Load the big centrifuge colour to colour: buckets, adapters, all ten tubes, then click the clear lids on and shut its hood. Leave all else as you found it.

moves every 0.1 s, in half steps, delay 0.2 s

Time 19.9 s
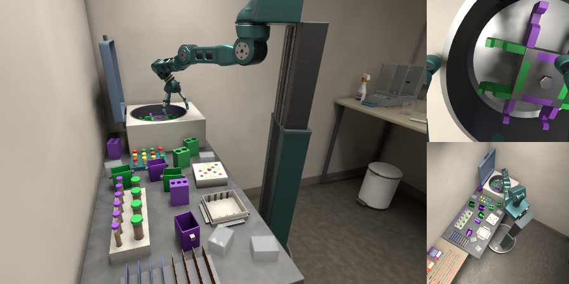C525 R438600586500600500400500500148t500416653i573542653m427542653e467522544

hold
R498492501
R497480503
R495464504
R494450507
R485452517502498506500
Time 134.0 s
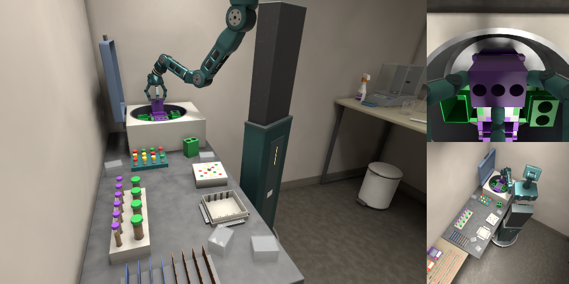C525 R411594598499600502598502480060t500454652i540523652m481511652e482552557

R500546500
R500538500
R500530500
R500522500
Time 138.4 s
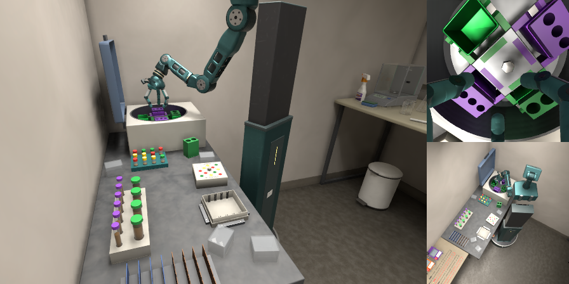C525 R419593570499600501577500564067t500458652i536521652m464521652e487557550

R513504452497454499500
R511504461499464498500
R508504471499474498500
R503502481498482501500
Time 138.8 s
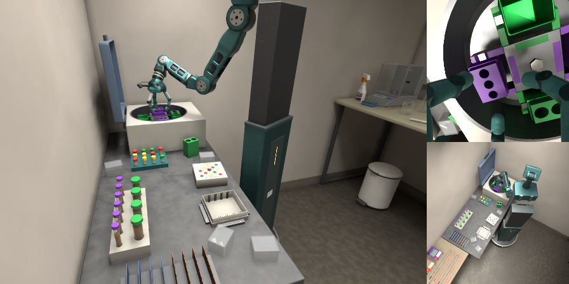C525 R422594557500600500544500590069t500457653i537521652m463521652e487558546

R503500490
R501500497
hold
hold
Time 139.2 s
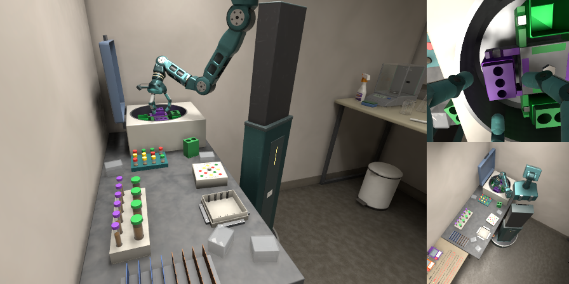C525 R423594553499600500534500594069t500457653i537521652m463521652e487558545

B499500499
B491500490
B478500475
R504498500 B463501457
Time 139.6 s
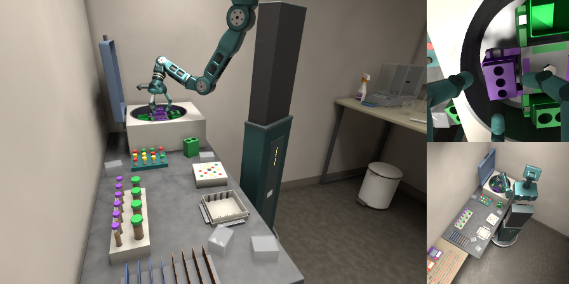C525 R423594553500600500534501594069t500457653i537521652m463521652e487558545

B451503443
B442504433
R507496495 B437504430
B437504431
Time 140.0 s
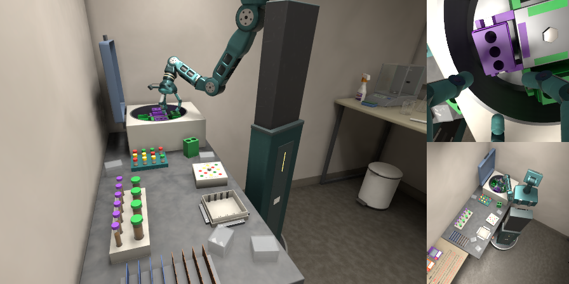C525 R440594557500600499546501589069t500457653i537521652m463521652e499558541

B442504435
B450503443
R497502503499500498500 B461502457
R497502503 B476501473
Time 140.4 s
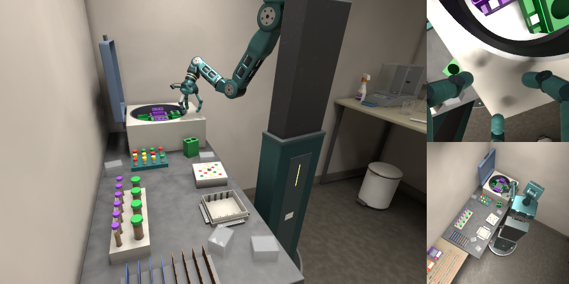C525 R468594556499600500563501578069t500457653i537521652m463521652e522558529

hold
R493504505 B507501499
B521501501
B535500498
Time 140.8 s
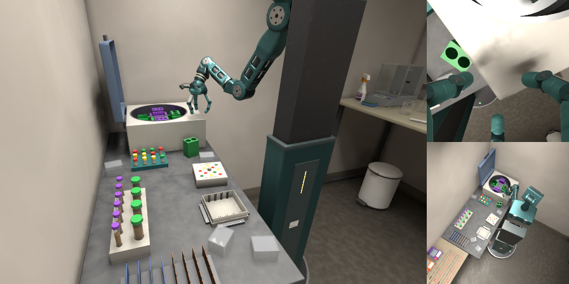C525 R476594554500600500568500574069t500457653i537521652m463521652e531558523

B546500496
B555500497
B562500499
B565500498
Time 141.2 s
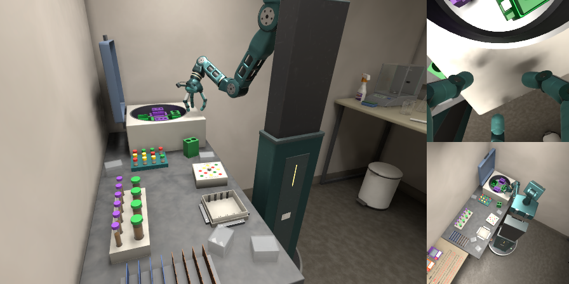C525 R470594568500600500568500574069t500457653i537521652m463521652e526558534

B565500499
B561500499
B555500500
B546500500
